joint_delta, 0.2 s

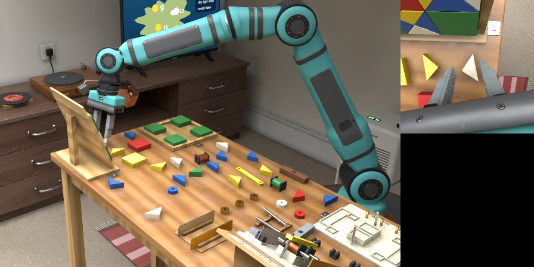R joints 33 25 83 14 64 120, 810 -430 51, 24 10 -97, 37 -93 0, 40. Base. Camera 1343 897 702, -51 -75 -42, -83 55 3

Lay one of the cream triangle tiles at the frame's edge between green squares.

R500503510501488502500 B500500500
